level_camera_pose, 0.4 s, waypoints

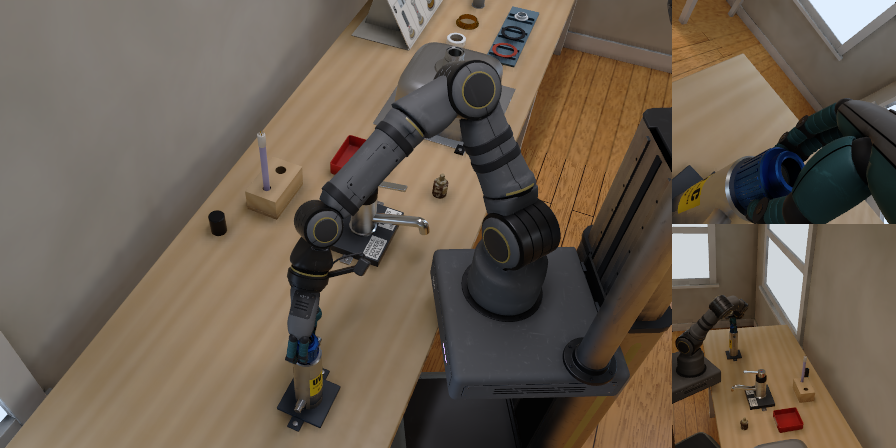R -44 945 559, 1 100 0, -33 1 -95, 34, tips 12 13 104, 18 60 105, 3 60 105. Base. Camera 1138, 0 75 66, 100 -1 0
R489736390501600500467501405034t500500500i500500500m500500500 B500500500

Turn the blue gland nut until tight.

R489736390500600500407500463019t504524494i499483495m501491497
